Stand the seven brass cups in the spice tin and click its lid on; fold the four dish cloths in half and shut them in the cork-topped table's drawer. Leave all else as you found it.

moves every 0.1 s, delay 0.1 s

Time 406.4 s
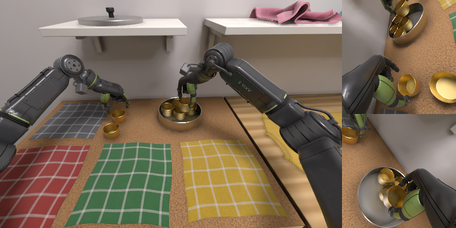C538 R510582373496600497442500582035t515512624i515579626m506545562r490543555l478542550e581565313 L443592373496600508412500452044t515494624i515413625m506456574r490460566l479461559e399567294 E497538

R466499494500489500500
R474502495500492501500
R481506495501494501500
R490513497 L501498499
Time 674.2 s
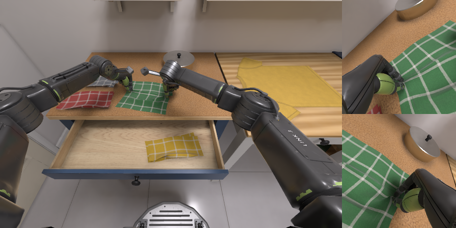C550 R494626386490599496512505599000t515536624i517553626m507544574r490540566l479539559e556575314 L445627394508600497482498402000t512460626i516446626m506456573r490459565l479461559e407568302 E500550

R503500499m500500497l501500497 L500500498m500500497r500500497l501499497
R503499499m500500497r500500497 L500499499m500500497r500500497
R503497499m500500497r500500497l501501498 L500497499t503483495m500500497l500500498
R503496499t501512496m500500497l500500498 L500495498m500500497r500500497l500500498
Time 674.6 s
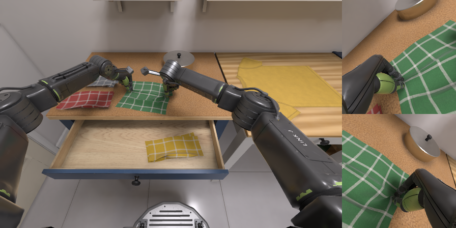C551 R494626385491599496512505599000t515537624i517552626m507544570r490540562l479539556e556575314 L445627393508600496482498402000t513459626i518446626m506456569r490459562l479460555e406567302 E500550

R502494499m500500497r500500497l500500498 L500493498m500500497l500500498
R501493499m500500497l500500498 L500492499500500500500m500500497r500500497l500499498
R501491499m500500497r500500497l500501498 L500491499m500500497r500499497l500499498
R501490499m500500497l500501498 L501491499
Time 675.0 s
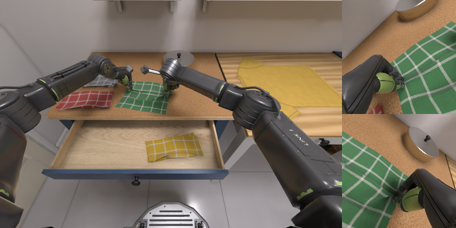C551 R494624385491600496512505599000t515538624i516552626m507544567r491540560l479539554e556574314 L445625393508600496482498402000t513459626i518446626m506456566r490460559l479460553e406567302 E500550

R501490499r499501498 L501490499m500499498l500499499e501493502
R501490499m500501498l500501499 L501489499r499499499l500499499
R501489499l500501499 L501488499
R502489499m500501499r500502499 L502489498r499499499
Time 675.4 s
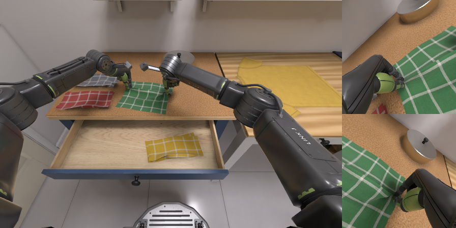C551 R494620385491600496512505599000t515538624i516552626m507544563r490541557l478541552e557572314 L445621393508600496482498402000t513459626i518446626m506455563r490458557l478458551e405564302 E500550

R502490499l500501499 L501490499r500499499
R501491499 L501491499
Rr500501499 L501494499
hold
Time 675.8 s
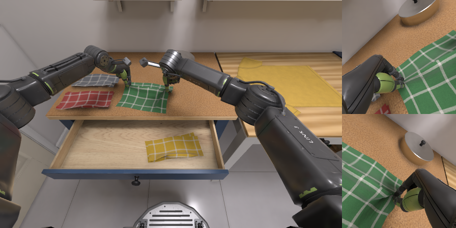C551 R495616385491600496512505599000t515538624i516552626m507545563r490542556l478542551e557570315 L445617393508600496482498402000t513459626i518446626m506455563r490457556l478458551e405562302 E500550

hold
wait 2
R501495500501499500500 L501495497
R502490501501497500500 L501490496
R502486501501496500500 L501486495
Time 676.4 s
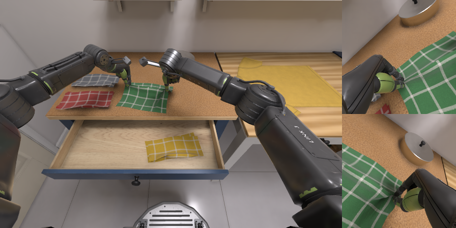C551 R495616385491600497511504599000t515538624i516552626m507545563r490543556l478542551e558569315 L445616393508600496482498402000t513459626i518446626m506455563r490457556l478458551e404562301 E500550

R502484502501495500500 L501484494
R502484502502495500500 L501484494501499500500
R502484503502495501500 L501484494
R502484503501495501500 L501484494
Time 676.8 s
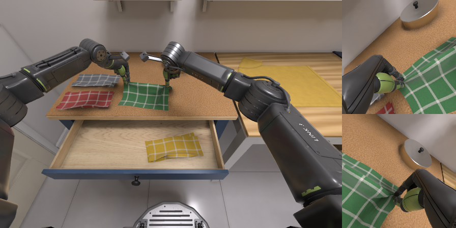C551 R495610387491600498504502600000t515538624i516552626m507545563r490543556l478542551e559566315 L445610391508600497483499401000t513459626i518446626m506455563r490457556l478458551e402559300 E500550

R503484503501495500500 L501483494501500500500
R503484501501495500500 L502484493
R504483500501495500500e503497500 L503484493
R505481499501495500500 L505482493500499500500
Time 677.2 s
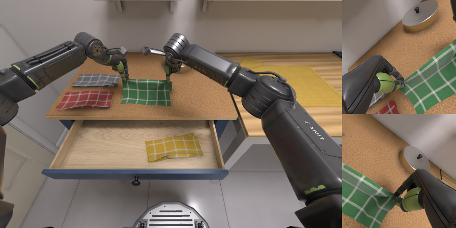C551 R496604388491600499497501600000t515538624i516552626m507545563r490543556l478542551e560564315 L445605389508600498483499401000t513459626i518446626m506455563r490457556l478458551e400557299 E500550

R507481496501494500500 L506481492
R510481493501494500500 L509481491e499489498
R512483491500495500500 L511482490
R513486488500496500500 L513485487
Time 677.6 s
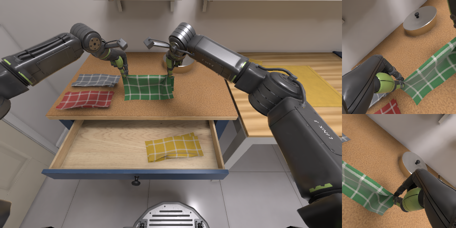C551 R498596387491600499489500599000t515538624i516552626m507545563r490543556l478542551e565562315 L448597386508600498484500401000t513459626i518446626m506455563r490457556l478458551e399553298 E500550

R514490485500496500500 L514490485
R515494483 L515494483
R515497483499498500500 L515497483
R513499484 L513498483
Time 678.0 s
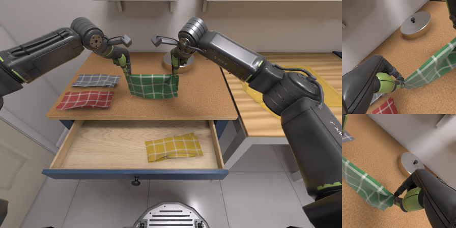C551 R504592381492600499484500599000t515538624i516552626m507545563r490543556l478542551e575562313 L454593380508600498484500401000t513459626i518446626m506455563r490457556l478458551e398551297 E500550

R511499486500498500500 L511499486
R509499489 L509499489
R507499492 L506499492
L503499495
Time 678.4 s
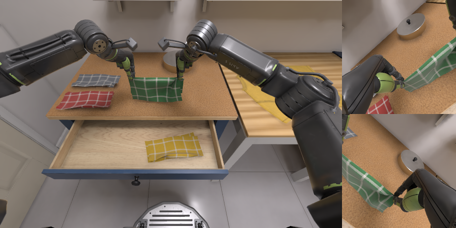C551 R508592376492600499481499598000t515538624i516552626m507545563r490543556l478542551e580562312 L458593375508600498484500401000t513459626i518446626m506455563r490457556l478458551e397551297 E500550

hold
hold
hold
hold
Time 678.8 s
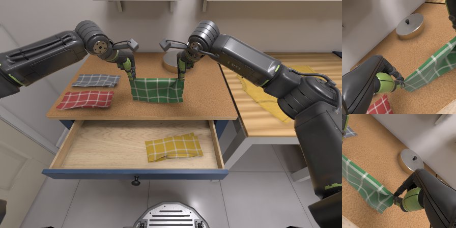C551 R509592375492600499481500598000t515538624i516552626m507545563r490543556l478542551e581562312 L459593374508600498484499401000t513459626i518446626m506455563r490457556l478458551e397551296 E500550

L501498499501500500500
hold
hold
hold
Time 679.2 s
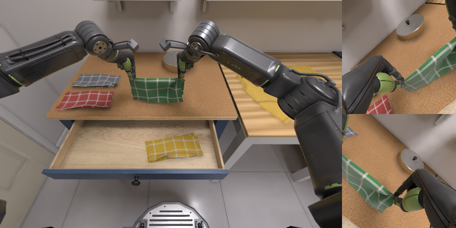C551 R509592375492600499481500598000t515538624i516552626m507545563r490543556l478542551e581562312 L459593374508600499484500401000t513459626i518446626m506455563r490457556l478458551e397551296 E500550

hold
hold
hold
hold
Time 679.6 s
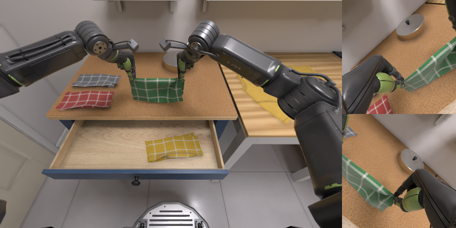C551 R509592375492600499481500598000t515538624i516552626m507545563r490543556l478542551e581562312 L459593374508600499484500401000t513459626i518446626m506455563r490457556l478458551e397551296 E500550

hold
hold
hold
hold
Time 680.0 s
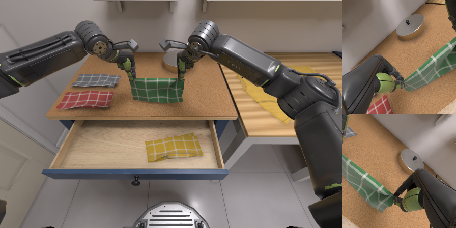C551 R509592375492600499481500598000t515538624i516552626m507545563r490543556l478542551e581562312 L459593374508600499484500401000t513459626i518446626m506455563r490457556l478458551e397551296 E500550

hold
R499499502 L498499502
R496499506 L496498507
R492498512 L492498512
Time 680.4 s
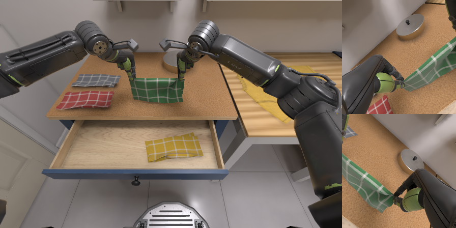C551 R508592376492600499481500598000t515538624i516552626m507545563r490543556l478542551e580562312 L458593375508600499484500401000t513459626i518446626m506455563r490457556l478458551e397551297 E500550

R489497516500501500500 L489497517
R487497520 L487497520
R486496521501501500500 L486497521
R486496522501502500500 L486497522e511498508
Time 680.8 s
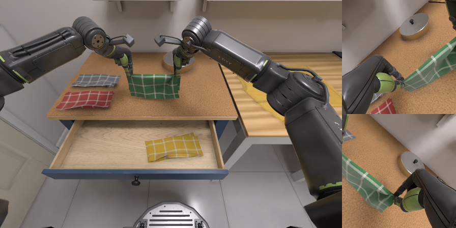C551 R503592384492600498482500598000t515538624i516552626m507545563r490543556l478542551e570560315 L453592383508600499484500401000t513459626i518446626m506455563r490457556l478458551e400552299 E500550

R486497522 L486497522e512498508
R488497520 L487496520e512500508
R490498516 L489497516e511502507
R492503510501501500500 L492503510e508502506
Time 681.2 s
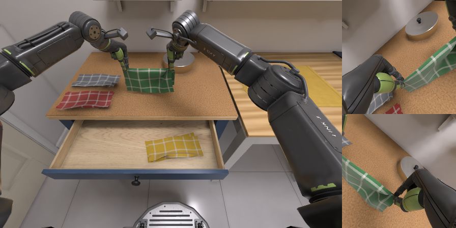C551 R498591392492600498484500599000t515538624i516552626m507545563r490543556l478542551e560557316 L448592391509600498484500401000t513459626i518446626m506455563r490457556l478458551e403551301 E500550

R495509503 L495509504
R498511498 L497511499
R500514495 L499514495
R501514494 L500513493
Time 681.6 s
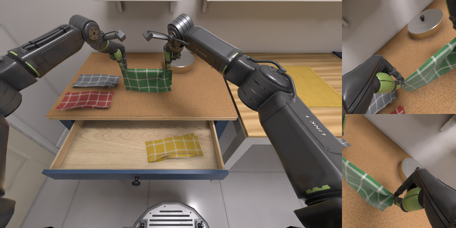C551 R495596395492600499485500599000t515538624i516552626m507545563r490543556l478542551e556559316 L445596394509600499484500401000t513459626i518446626m506455563r490457556l478458551e404554301 E500550

R501513492 L500513492
R501513491 L501512491
R501512490 L501512490
R501511489e505512499 L500511489
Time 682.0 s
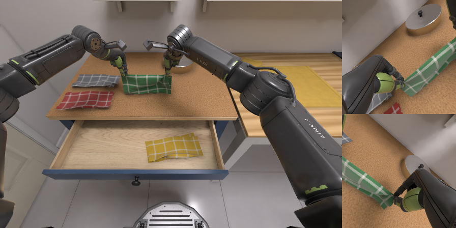C551 R495602392492600499485499599000t515538624i516552626m507545563r490543556l478542551e559563315 L445602391508600499484500401000t513459626i518446626m506455563r490457556l478458551e401557299 E500550

R501510489 L501510489
R501510488499499500500 L501509488
R501510488 L501510488
R501510487 L501510487
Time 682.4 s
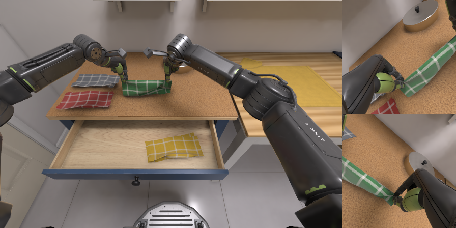C551 R495606387492600498484500599000t515538624i516552626m507545563r490543556l478542551e562567315 L445607386508600499484500401000t513459626i518446626m506455563r490457556l478458551e397559296 E500550

R501509487 L501510487
R501510487 L500509488
R501509488 L500509488e494501495
R501509488500499500500 L501509487
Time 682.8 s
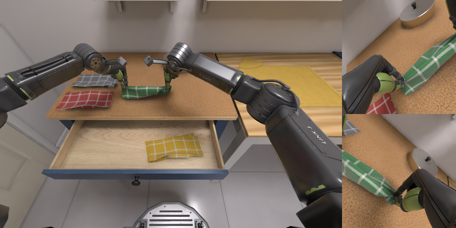C551 R495611382492600499484500599000t515538624i517552626m507545563r490543556l478542551e566570314 L445612381508600499484500401000t513459626i518446626m506455563r490457556l478458551e394560294 E500550

R501509488 L501508487
R501508488 L501507488
R501507488 L501506489
R501507488500499501500 L501506488
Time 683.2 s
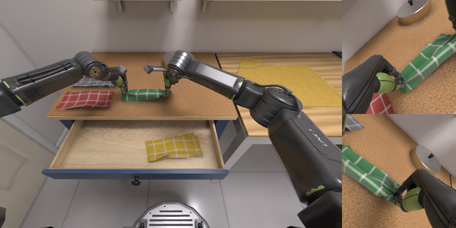C551 R495615378492600499483500599000t515538624i516552626m507545563r490543556l478542551e569573313 L445615376508600499484500401000t513459626i518446626m506455563r490457556l478458551e391561291 E500550

R501507488 L501507488
R501506488 L501507488
R501506488 L501507488
R501506488 L501506488
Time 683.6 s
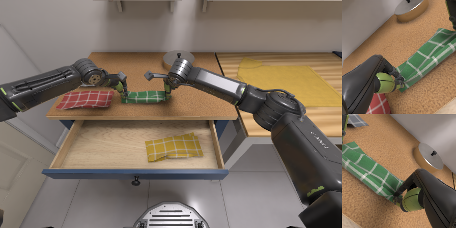C551 R495618373491600499482500598000t515538624i517552626m507545563r490543556l478542551e572575312 L445619372508600499484500401000t513459626i518446626m506455563r490457556l478458551e389562288 E500550

R501506488 L500506488
R501506488500499500500 L500506487
R501506488 L501506488
R501506490 L501505490
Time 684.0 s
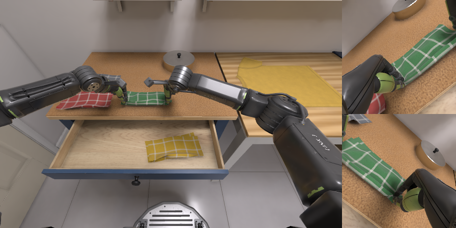C551 R495621368491600499481500598000t515538624i516552626m507545563r490543556l478542551e574577311 L445622367508600499484500401000t513459626i518446626m506455563r490457556l478458551e387564286 E500550

R501504492 L501504492
hold
R501500498
hold
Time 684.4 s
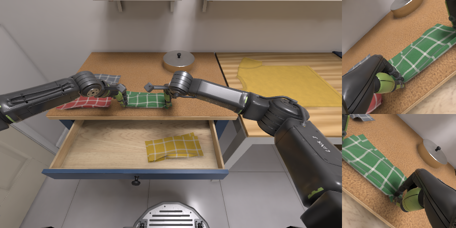C550 R495623366491600498481500598000t515538624i516552626m507545563r490543556l478542551e575578311 L445624365508600499484500401000t513459626i518446626m506455563r490457556l478458551e386564285 E500550

hold
hold
R501498499
R501497499t501505498i501495498m500499503r500499502l500499501 L501498499t502491497i500509497m500500502r500501502l500501501
R501497499t500495500i499508500m500499506r500498506l501498505 L501497499t502506499i498495499m500501507r500501503l501501503
